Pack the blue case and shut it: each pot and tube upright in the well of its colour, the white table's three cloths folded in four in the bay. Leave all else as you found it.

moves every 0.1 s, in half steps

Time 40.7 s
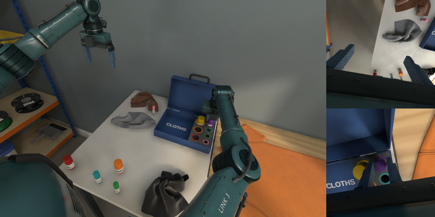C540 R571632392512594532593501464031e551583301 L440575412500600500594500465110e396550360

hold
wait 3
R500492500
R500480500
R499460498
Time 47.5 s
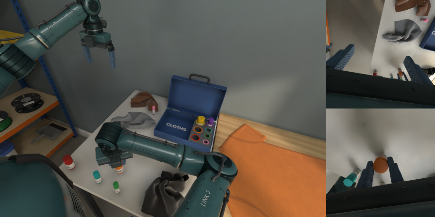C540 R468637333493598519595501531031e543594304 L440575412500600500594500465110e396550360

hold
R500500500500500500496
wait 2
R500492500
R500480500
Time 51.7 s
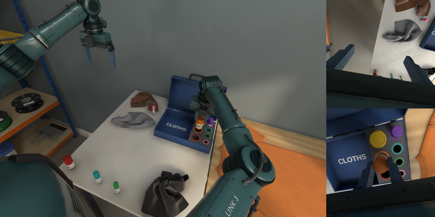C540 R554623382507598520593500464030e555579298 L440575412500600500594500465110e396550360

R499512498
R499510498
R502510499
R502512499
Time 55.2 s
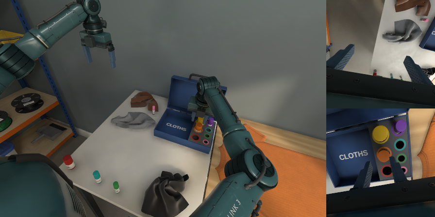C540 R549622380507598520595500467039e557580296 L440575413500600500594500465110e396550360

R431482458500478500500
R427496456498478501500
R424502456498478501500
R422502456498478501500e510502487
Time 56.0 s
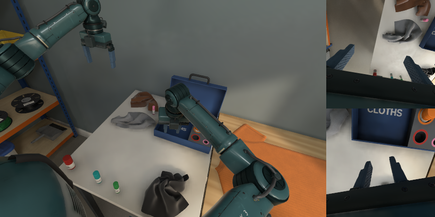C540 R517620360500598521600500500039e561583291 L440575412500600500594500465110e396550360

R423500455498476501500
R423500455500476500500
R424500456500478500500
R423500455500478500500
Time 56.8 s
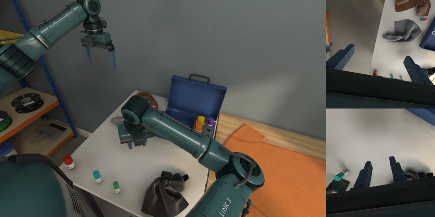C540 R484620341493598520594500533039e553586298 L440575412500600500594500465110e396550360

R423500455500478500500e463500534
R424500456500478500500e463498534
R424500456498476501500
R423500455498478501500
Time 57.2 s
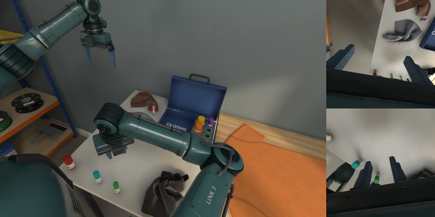C540 R467620331490598518588500548039e545587305 L440575412500600500594500465110e396550360

R423500455500478500500
R426502455500478500500
R441514463500482500500
R457526473500488500500
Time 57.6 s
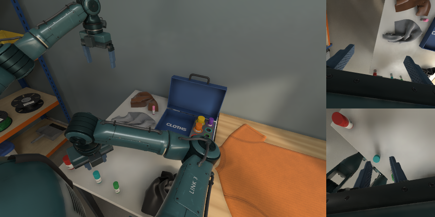C540 R453622323488598517580500560039e533588312 L440575412500600500594500465110e396550360

R476528486
R492522496498498501500
R500512500
hold
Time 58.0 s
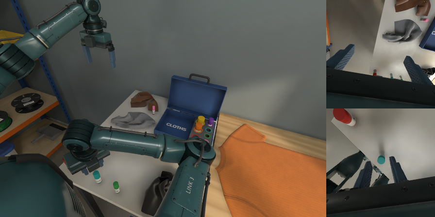C540 R451626322487598516579500562039e530590312 L440575412500600500594500465110e396550360

hold
R500502500
R500506500
R500512500502498499500
R500518500
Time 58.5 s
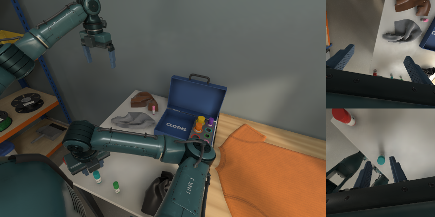C540 R451628322487598516579500562039e531591312 L440575412500600500594500465110e396550360

R499520498
R500522500
R500524500
R500524500
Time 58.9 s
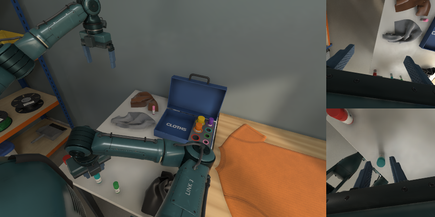C540 R451632321487598516578500562039e531593311 L440575412500600500594500465110e396550360

R500522500
R500520500
R501514502
R501508502
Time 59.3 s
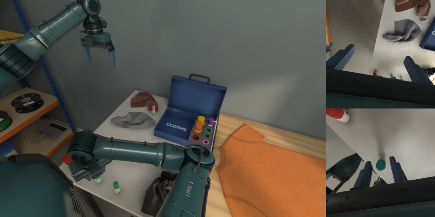C540 R451637322487598516578500562039e531595310 L440575412500600500594500465110e396550360

R500504500
hold
hold
hold
R500500500500500500496
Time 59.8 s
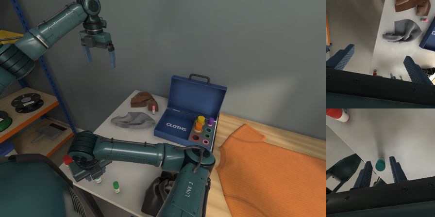C540 R451637322487598516578500562039e531596310 L440575412500600500594500465110e396550360

hold
R500500500500500500496
hold
R500498500500500500496
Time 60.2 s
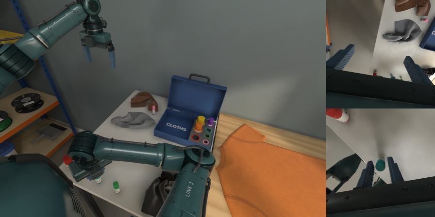C540 R451637322487598516578500562031e531596310 L440575412500600500594500465110e396550360

hold
R500500500500500500496
hold
R500500500500500500496
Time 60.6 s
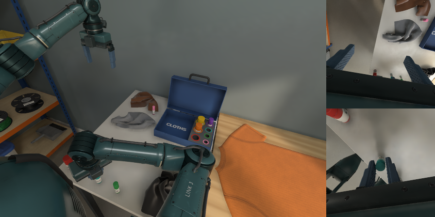C540 R451637322487598516578500562023e531596310 L440575412500600500594500465110e396550360

R500500500
R500500500500500500496
hold
R500500500500500500496
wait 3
R500492500
R500480500
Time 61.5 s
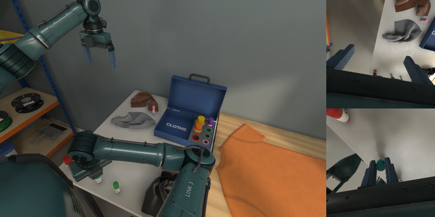C540 R451636322487598516578500562019e531595310 L440575412500600500594500465110e396550360

R500460500
R500442500
R503430500
R511426504e509440514
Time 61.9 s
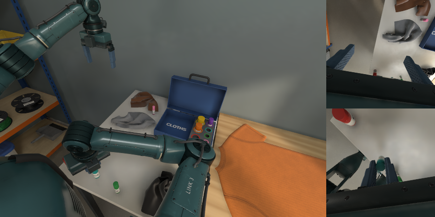C540 R451625322487598517578500562019e530590313 L440575412500600500594500465110e396550360

R534438513500508500500e533430502
R556456524500516500500
R571478532500518500500
R578494534500520500500
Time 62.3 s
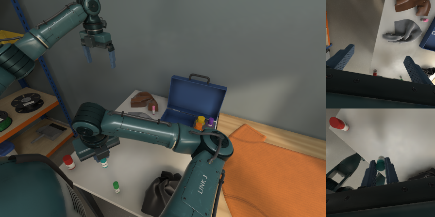C540 R462615326489598518584500555019e540580310 L440575412500600500594500465110e396550360

R581500534500522500500
R579500533500520500500
R578500534500520500500
R578502534500520500500
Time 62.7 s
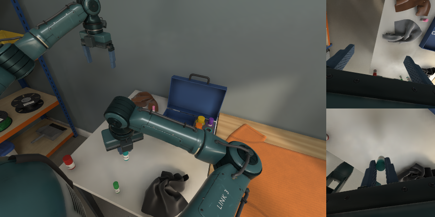C540 R479615333491598519591500541019e552581301 L440575412500600500594500465110e396550360

R578502534500520500500
R579500533500520500500
R581500534499520498500
R581500534499520498500
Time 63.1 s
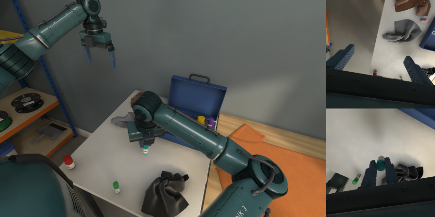C540 R494615340493598520596501529019e560580292 L440575412500600500594500465110e396550360

R578500534502520499500
R578500534502520499500
R579500533500522500500
R579500533500522500500e516490476
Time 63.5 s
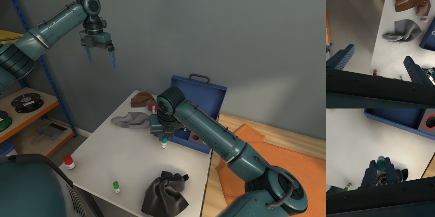C540 R513615348497598520599500512019e565580285 L440575412500600500594500465110e396550360

R578500534500520500500
R578498534502520499500
R579500533502520499500
R579500533500520500500
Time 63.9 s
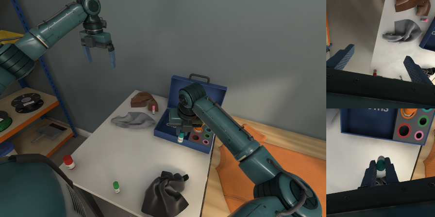C540 R530615355500598521600500497019e567578282 L440575412500600500594500465110e396550360

R578500534500520500500
R578500534502520499500
R576500535502520499500
R576500535500522500500
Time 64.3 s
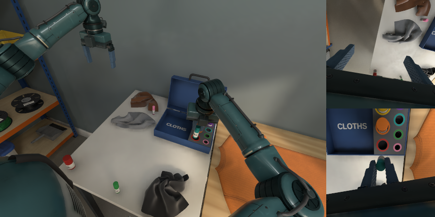C540 R545615361503598521599500484019e567578282 L440575412500600500594500465110e396550360

R571500542500520500500
R568500550500518500500
R558500561500516497500
R545502567500514497500
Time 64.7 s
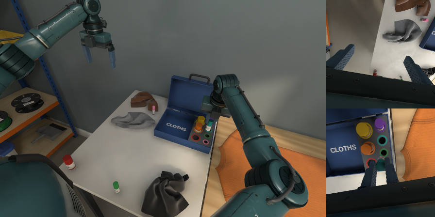C540 R562615373506598519595501469019e563576289 L440575412500600500594500465110e396550360

R532516557502510499500
R522528542502506499500
R511530522
R502524509
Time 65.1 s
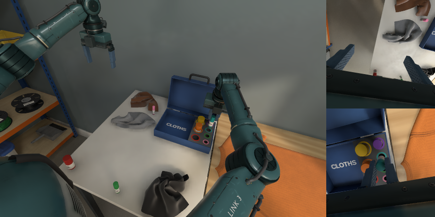C540 R567620382507598519593500464019e556576298 L440575413500600500594500465110e396550360

R498514501
hold
hold
hold
R500502500
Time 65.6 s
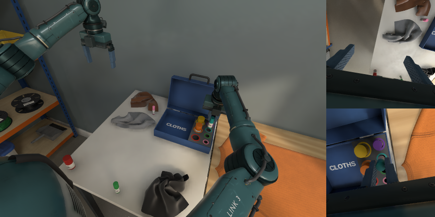C540 R567622382507598520593500464019e556577298 L440575412500600500594500465110e396550360

R499506498
R499510498
R499512498
R499512498
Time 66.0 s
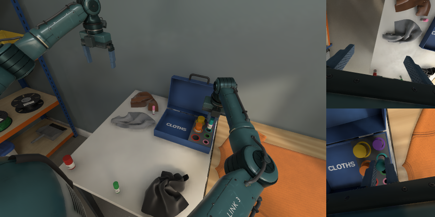C540 R567624382507598520593500464019e556578297 L440575412500600500594500465110e396550360

R499512498
R500510500
R500510500
R500512500
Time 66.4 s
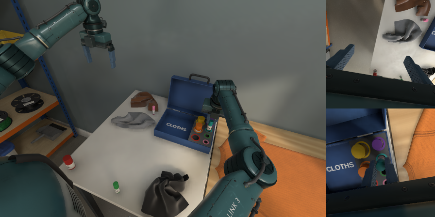C540 R567626382507598520593500464019e556579297 L440575412500600500594500465110e396550360

R500512500
R500512500
R500512500
R500512500
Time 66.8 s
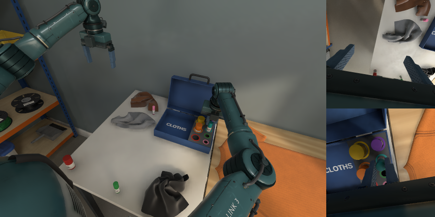C540 R567629382507598520593500464019e556580297 L440575412500600500594500465110e396550360

R500510500
R500510500
R500510500
R500512500
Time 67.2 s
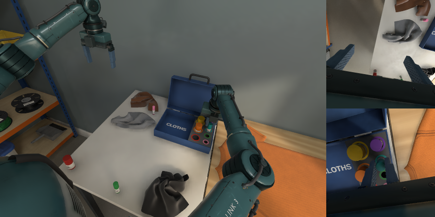C540 R567631382508598520593500464019e556582297 L440575412500600500594500465110e396550360

R500512500
R500512500
R500512500
R500512500
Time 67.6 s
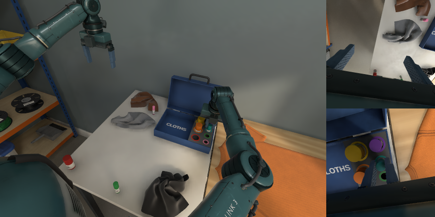C540 R567633382508598520593500464019e556582297 L440575412500600500594500465110e396550360

R500500500
hold
hold
hold
hold
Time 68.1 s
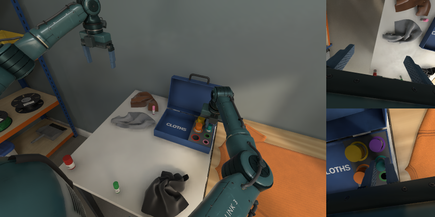C540 R567633382508598520593500464019e556583297 L440575412500600500594500465110e396550360

hold
R500500500500500500515
R500500500500502500509
hold
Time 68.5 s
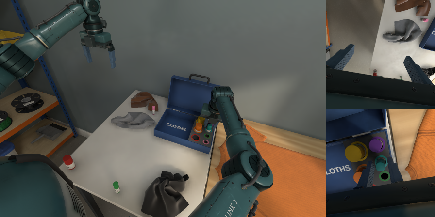C540 R567633382508598519593500463028e556583297 L440575412500600500594500465110e396550360

hold
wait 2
R500492500
R500480500500498500500
R499460498
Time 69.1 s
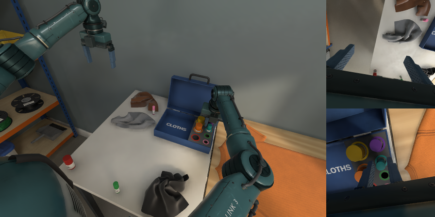C540 R567631382508598520593500463028e556582297 L440575412500600500594500465110e396550360

R493448495500498500500
R476450484500492500500
R456464466497486500500
R443480456497482500500
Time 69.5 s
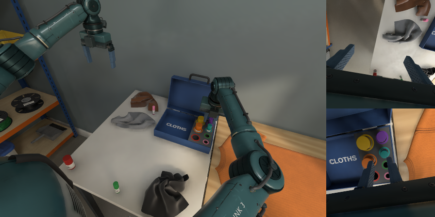C540 R562621378507598520595500469028e559579294 L440575412500600500594500465110e396550360

R435494453500482500500
R432502453498482501500
R431502451498480501500e520504471
R433502451498480501500
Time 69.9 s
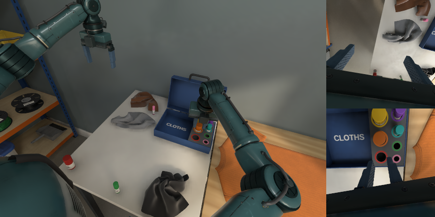C540 R549620369504598520598500480028e564581287 L440575412500600500594500465110e396550360

R433500451498480501500
R432500453498480501500
R431500451498482501500
R432502450498482501500
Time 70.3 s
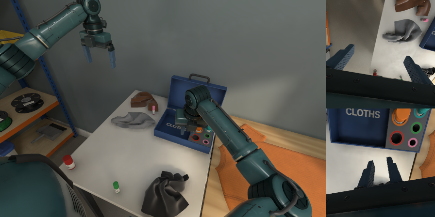C540 R533620358501598520600500497028e566583282 L440575412500600500594500465110e396550360

R433500451498480501500
R433500451497480500500
R432500453497480500500
R432502453498480501500
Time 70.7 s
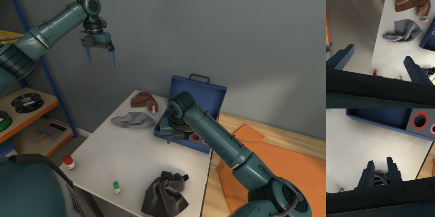C540 R518620347498598519599499511028e566584282 L440575412500600500594500465110e396550360

R433500451498480501500
R432500450500482500500e492502512
R432500453500482500500e488500517
R432500453498480501500e485502523
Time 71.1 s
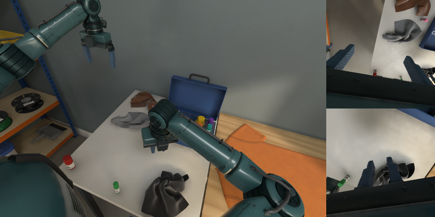C540 R505620338496598519597499524028e564585284 L440575412500600500594500465110e396550360

R433500451497480500500
R433500451497482500500
R433500451498482501500
R433500451498480501500
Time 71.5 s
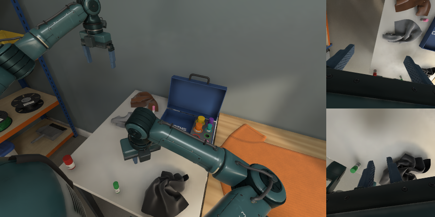C540 R489620326493598517592500539028e560586291 L440575412500600500594500465110e396550360

R433500451500480500500
R432500453500480500500e460482546
R435504453498482501500e463474544
R451518463498486501500
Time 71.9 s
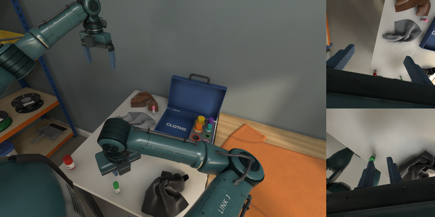C540 R476620317491598515586500550028e552584300 L440575412500600500594500465110e396550360

R470534476500490500500
R485534489
R495524497
R498512501
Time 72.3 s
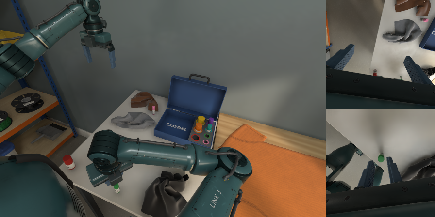C540 R470627312490598515583500555028e549587302 L440575412500600500594500465110e396550360

R500504500
hold
hold
R500502500500500500508
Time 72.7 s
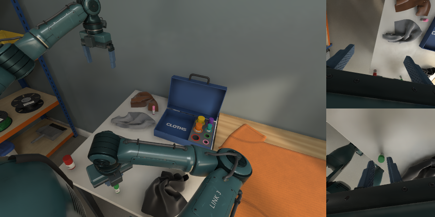C540 R470627312490598515583500555028e549588302 L440575412500600500594500465110e396550360

R501506502
R501512502
R500516500
R498520501
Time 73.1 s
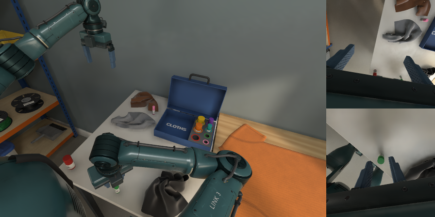C540 R470630312490598515583500555036e549589301 L440575412500600500594500465110e396550360

R498522501
R500522500
R500522500
R500522500
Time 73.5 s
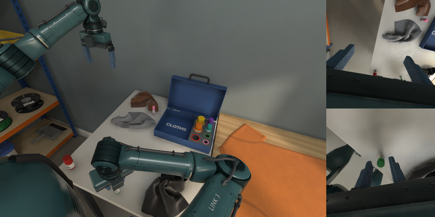C540 R470635313490598515583500555036e549592300 L440575412500600500594500465110e396550360

R500518500
R500512500
R500508500
hold
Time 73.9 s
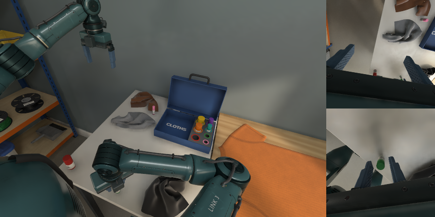C540 R470637313490598515583500555036e549593299 L440575412500600500594500465110e396550360

hold
hold
R500500500500500500496
hold
R500500500500500500496
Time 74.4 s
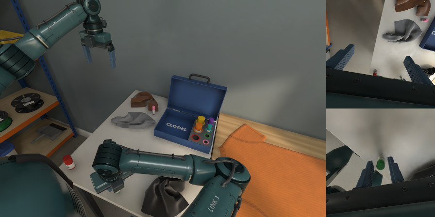C540 R470638313490598515583500555028e549593299 L440575412500600500594500465110e396550360

hold
R500500500500500500496
hold
R500500500500500500496
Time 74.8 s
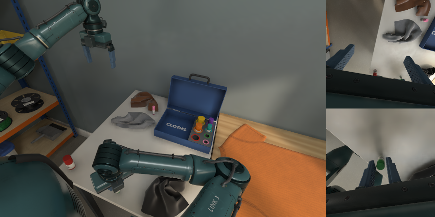C540 R470638313490598515583500555020e549593299 L440575412500600500594500465110e396550360

hold
R500500500500500500496
hold
R500500500500500500496
hold
R500500500500500500496
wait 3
